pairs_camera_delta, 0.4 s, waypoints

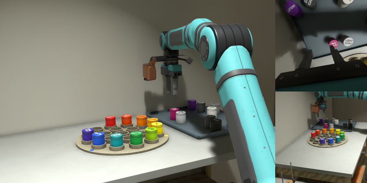R 153 -1 1397, 4 99 16, 36 14 -92, 55. Camera 362, -5 -98 -17

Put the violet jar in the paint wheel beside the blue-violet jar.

position x=+112 y=+5 z=+113 rotation rx=-0.2 ry=-4.8 rz=-1.1
